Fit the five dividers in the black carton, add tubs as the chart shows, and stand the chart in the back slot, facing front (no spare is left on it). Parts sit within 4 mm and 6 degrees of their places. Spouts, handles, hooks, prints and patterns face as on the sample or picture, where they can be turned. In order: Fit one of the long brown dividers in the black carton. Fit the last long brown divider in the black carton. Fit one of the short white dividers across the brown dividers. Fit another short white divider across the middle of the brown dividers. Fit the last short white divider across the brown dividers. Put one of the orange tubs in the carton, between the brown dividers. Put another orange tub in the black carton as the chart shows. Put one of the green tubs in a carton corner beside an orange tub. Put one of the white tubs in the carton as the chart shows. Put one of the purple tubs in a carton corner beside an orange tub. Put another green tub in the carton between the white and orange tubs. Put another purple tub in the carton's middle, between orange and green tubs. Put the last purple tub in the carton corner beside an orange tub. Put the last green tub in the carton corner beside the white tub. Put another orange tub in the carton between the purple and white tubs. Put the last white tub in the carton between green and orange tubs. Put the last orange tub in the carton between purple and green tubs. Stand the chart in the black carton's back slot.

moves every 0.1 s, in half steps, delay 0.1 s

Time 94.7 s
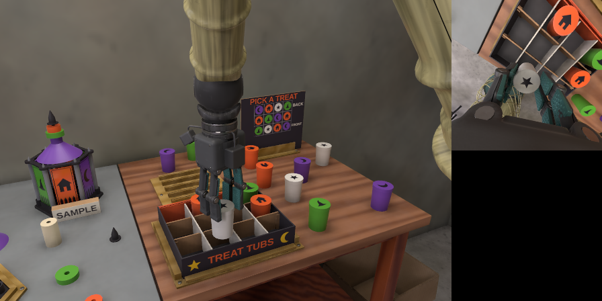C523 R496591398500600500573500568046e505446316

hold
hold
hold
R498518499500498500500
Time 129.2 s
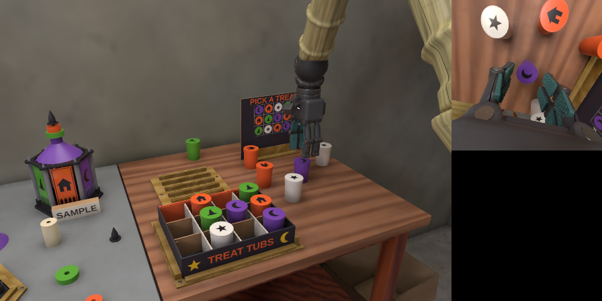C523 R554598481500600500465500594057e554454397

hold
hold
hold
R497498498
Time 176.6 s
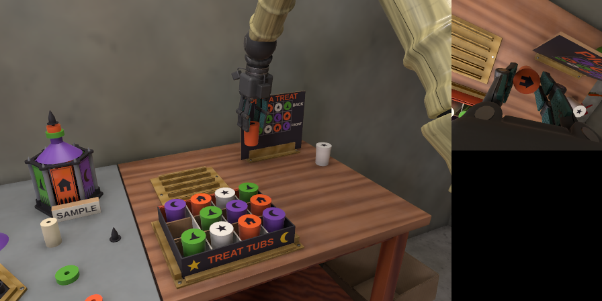C523 R517582496492599512582499557046e542454394

R462484416498464499500
R460494410498464499500e510468456
R456500408498464499500
R456498408500464500500
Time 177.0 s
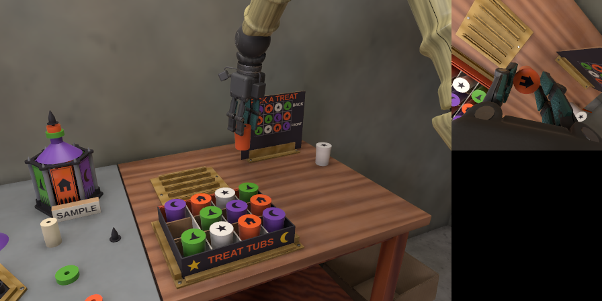C523 R508581477490599510564499577046e545447384

R456498408499464502500
R458498406497464501500
R458498406497464501500
R456498408497464501500
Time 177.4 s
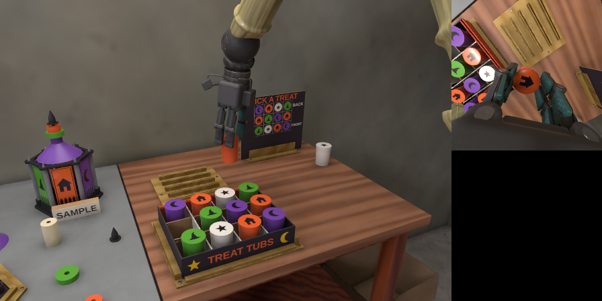C523 R498580456488599506540499592046e549441376

R458500409498464499500
R458500409500464500500
R456498408499462502500
R458498406497464501500
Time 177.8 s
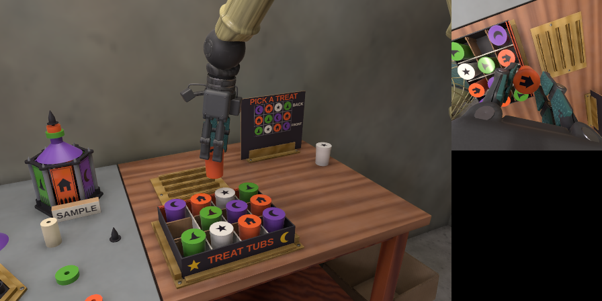C523 R489581436487599503512499599046e551438370

R458498409497464501500e501490477
R456500408497464501500e499492480
R456500408500464500500
R461504415500464500500
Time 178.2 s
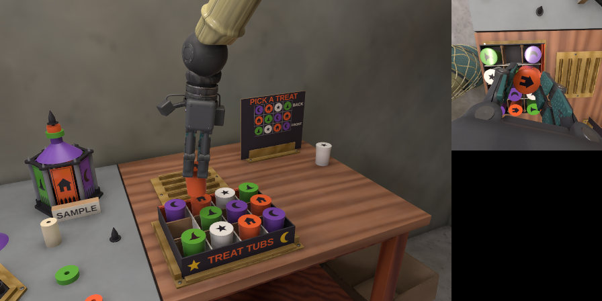C523 R479581415487599499485499599046e550435364

R471524439497466501500
R484546467497470501500
R495550489497478501500
R499536497499486502500
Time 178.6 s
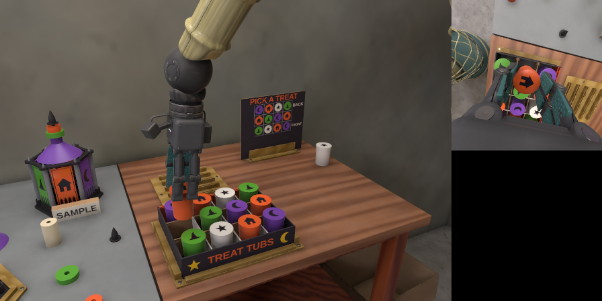C523 R475589407488599495463500593046e548438370

R499516497
R501502498
hold
hold
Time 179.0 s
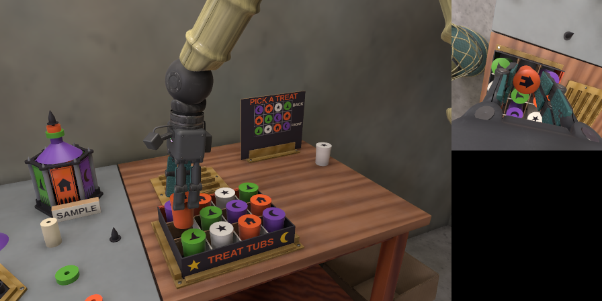C523 R475591406488599495460500592046e547440372

hold
hold
R500518500
R499538502501500498500
R499546502
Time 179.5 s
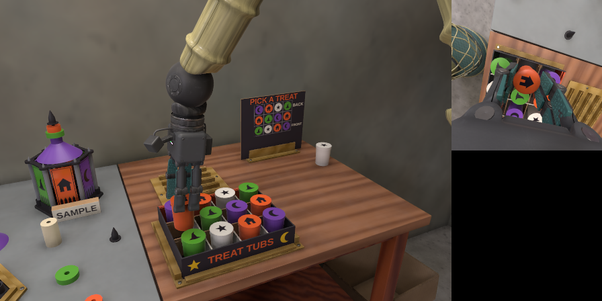C523 R475595407488599495460500592046e544441374

R500544500
R503536499
R501526498
R498518499
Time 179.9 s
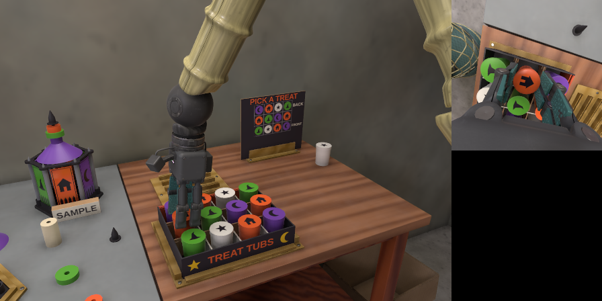C523 R475603407489599495460500592046e539445378

R501512498
hold
hold
hold
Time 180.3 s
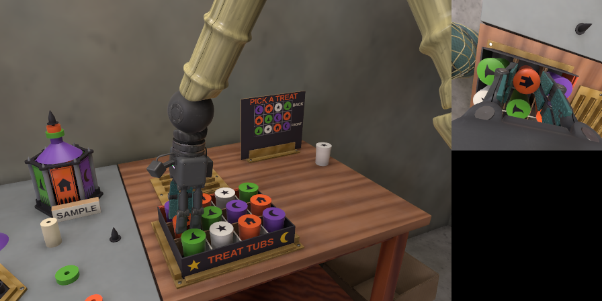C523 R476605407488599495460500592046e538446379

R498496499
R498494499
R498496499
R496500499499502502500
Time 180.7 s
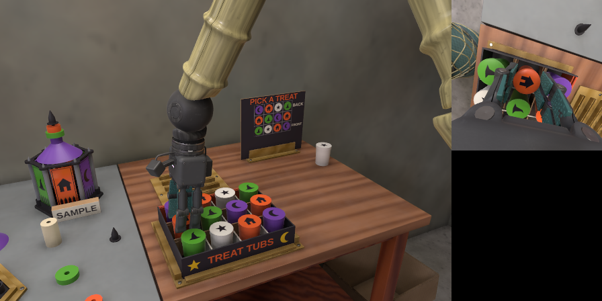C523 R475604407489599495460500592046e538445379

R496504499
R498506499
hold
hold
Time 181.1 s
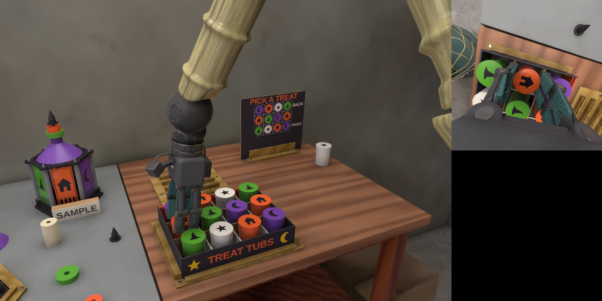C523 R475605407488599495461500592046e538446379

R500498500
hold
hold
hold
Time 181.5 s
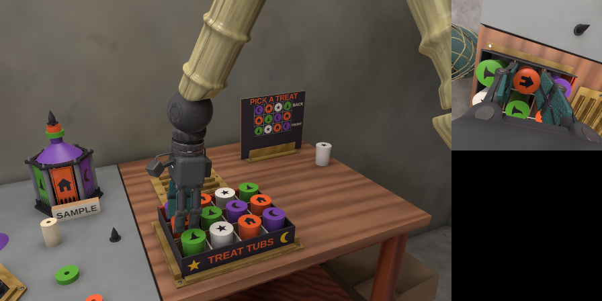C523 R475605407488599495461500592046e538446380

R498500499500500500510
R500500500500500500504
hold
R501480498
R501456498
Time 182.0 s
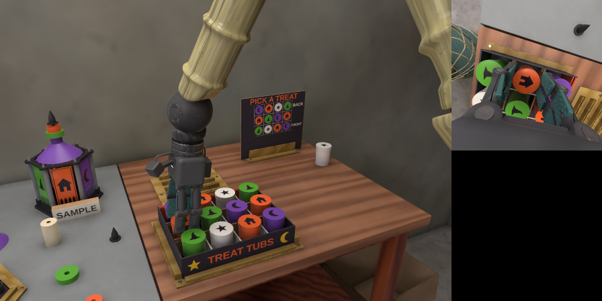C523 R475605407488599495461500592050e539445379

R508458484502496497500
R515480467506494492500
R520494453506492487500
R525496442506488485500
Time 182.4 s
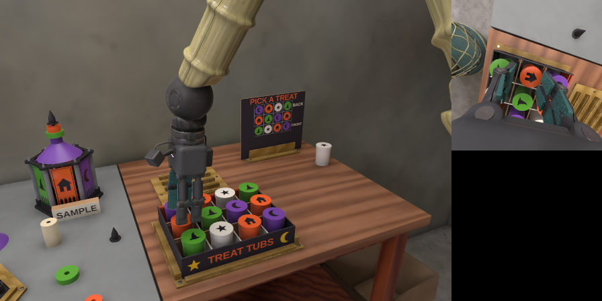C523 R477598402492600497458499591050e539440368

R525496449506490487500
R518498464504492491500
R508500481
R503500495
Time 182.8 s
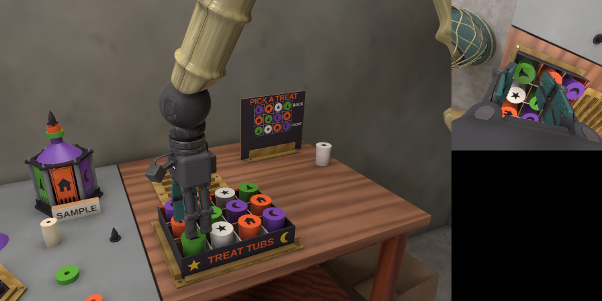C523 R481597392500600501452500588050e535437359

hold
hold
hold
hold
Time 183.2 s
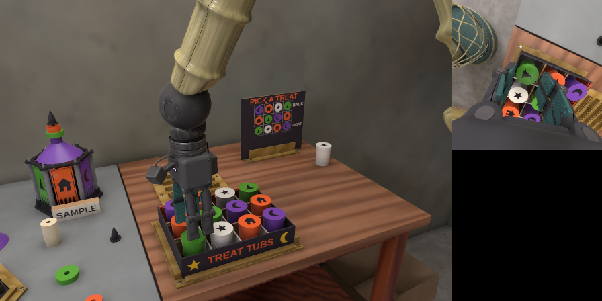C523 R482597392500600500452500588050e536437359

hold
R497500501
hold
hold
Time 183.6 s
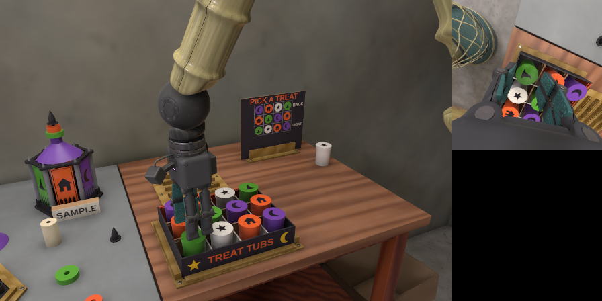C523 R481597392500600500452500588050e535438359

R501500498
hold
R500500500
R500506500
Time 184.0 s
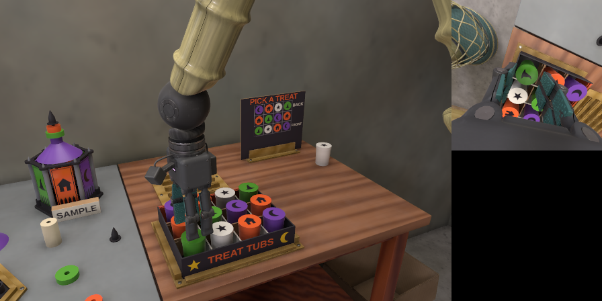C523 R481597392500600500452500588050e535438359

R498510499
R498510499
R498510499
R499510497
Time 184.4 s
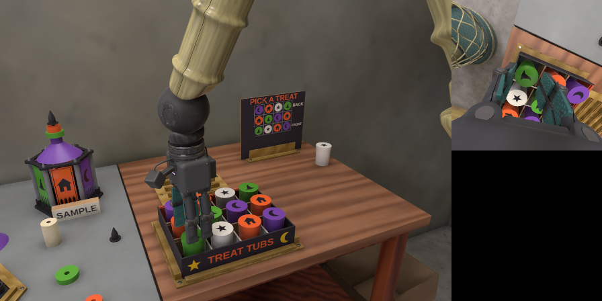C523 R481600392500600500452500588050e533439360

R499510497
R501510498
R500512500
R500512500
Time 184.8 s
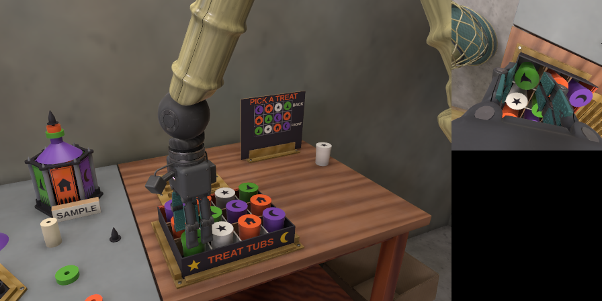C523 R481602392500600500452500588050e531440361

R500510500
R500508500
R501508498
hold
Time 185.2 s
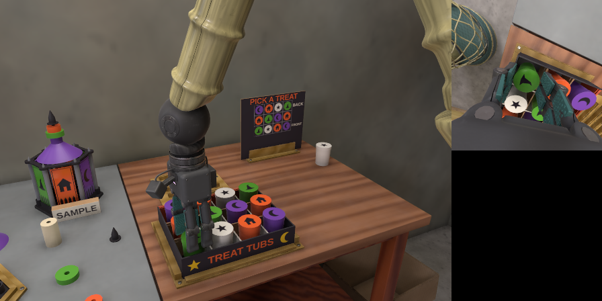C523 R481604392500600500452500588050e530441362

hold
hold
hold
R498500499500500500491
hold
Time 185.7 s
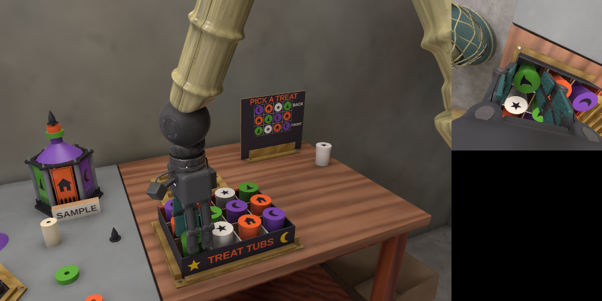C523 R481605392500600500452500588046e530441362

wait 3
R500498500
R500494500
R500492500
hold
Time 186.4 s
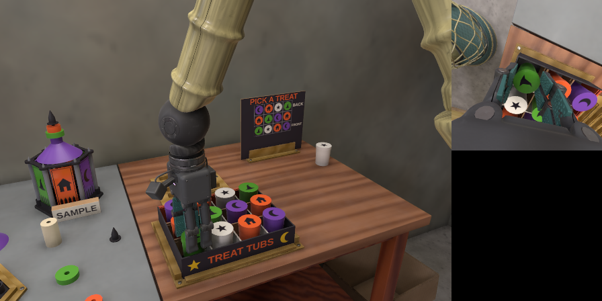C523 R481604392500600500452500588046e530441362

hold
hold
R497502498500502500500
R495504497
R496506499500502500500
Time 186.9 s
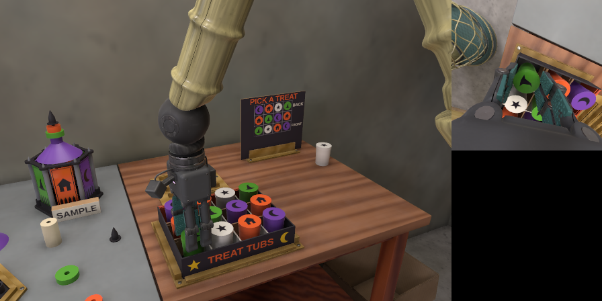C523 R481604392500600500453500588046e529441362

R500508500
hold
hold
R500500500
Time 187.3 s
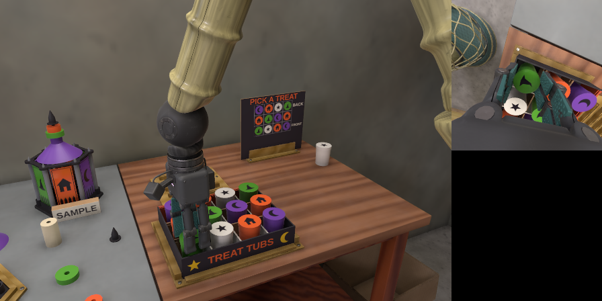C523 R480605392500600500453500589046e529441362

hold
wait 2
R500500500500500500510
R500500500500500500503
R500490500
